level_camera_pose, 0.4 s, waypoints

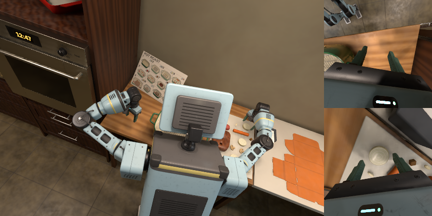R 866 1169 867, 0 100 0, 44 0 -90, 81. L -41 1050 752, -4 100 -6, -76 0 65, 60. Base. Camera 2081, 12 77 63, 99 -15 0
R717792467500600500544500410081 L490763438496600494424500565060 B500500500

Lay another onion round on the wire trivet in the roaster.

R716799466500600500544500410075
